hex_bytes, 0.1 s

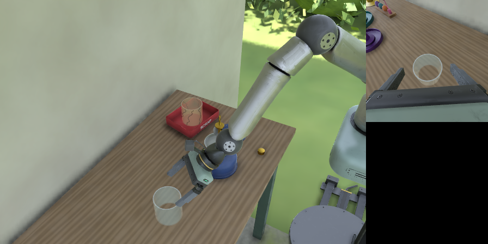R -59 811 641, -73 66 -18, -24 0 97, 110. Base. Camera 940, -3 65 76, 100 5 0

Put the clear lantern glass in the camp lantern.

7FF7F8822800800800000800800800
